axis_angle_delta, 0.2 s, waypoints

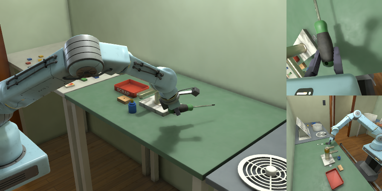R 645 -280 81, 50 11 -86, -40 -85 -34, 32. Base. Camera -195 -1076 680, 59 69 -42, 75 -66 -4

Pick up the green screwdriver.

position: -0.8 0.5 2.7; rotation: 0.86 0.05 -0.51 27.0; gripper: 0.0
base: 0.0 0.0 0.0
